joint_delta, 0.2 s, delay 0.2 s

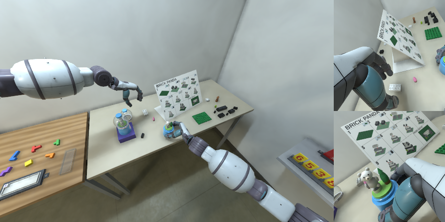R joints 30 38 -48 111 3 -30 107, 619 11 35, 23 83 -50, 96 -26 0, 72, tips 22 10 153, 29 100 155, 6 103 154. L joints 113 60 -112 103 91 -36 8, 713 246 212, -4 -9 -100, -81 58 -2, 55, tips 21 -21 153, 33 -96 155, 9 -96 154. Torso joints 531. Head 3 45. Camera 156 4 690, 71 4 -71, 5 -100 0

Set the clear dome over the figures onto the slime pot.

R499500500500499501500485t501526498i500484498m500491499 L423504572380706435089501t500501500i500500500m500500500
